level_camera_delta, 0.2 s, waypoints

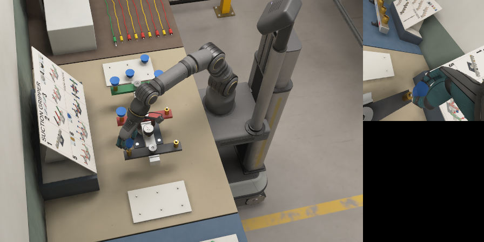R -125 1496 928, 0 100 0, -71 0 -71, 23, tips 12 20 104, 20 56 105, 5 56 105. Base. Camera 2491, 4 82 57, 100 -5 0

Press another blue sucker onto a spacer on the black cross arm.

R500506500499500502485t503519494i498489497m500491497 B500500500
